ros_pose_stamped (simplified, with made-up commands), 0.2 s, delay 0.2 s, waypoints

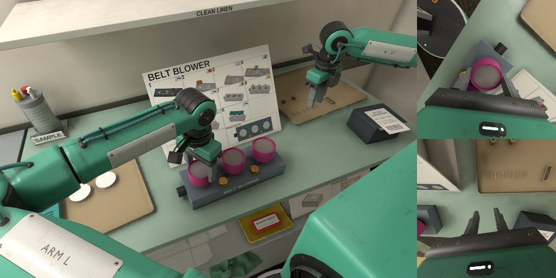R 486 -338 121, -1 0 -100, 5 -100 0, 34. L 466 117 91, 0 0 -100, 94 34 0, 67. Base. Camera 96 294 610, 62 -35 -70, -52 -85 -4
right_pose: {position: {x: 0.4864, y: -0.3377, z: 0.1208}, orientation: {x: -1.000, y: -0.026, z: 0.004, w: 0.002}}
right_gripper: {position: 0.0342}
left_pose: {position: {x: 0.4658, y: 0.1170, z: 0.0906}, orientation: {x: -0.574, y: -0.819, z: -0.001, w: 0.000}}
left_gripper: {position: 0.0674}
base: {forward: 0.0000, left: 0.0000, turn_left: 0.000}

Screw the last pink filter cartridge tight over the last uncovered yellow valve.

right_pose: {position: {x: 0.4864, y: -0.3371, z: 0.1208}, orientation: {x: -1.000, y: -0.028, z: 0.005, w: 0.000}}
left_pose: {position: {x: 0.4651, y: 0.1175, z: 0.0900}, orientation: {x: -0.285, y: -0.958, z: -0.004, w: 0.000}}
left_gripper: {position: 0.0774}
base: {forward: 0.0003, left: -0.0008, turn_left: 0.001}
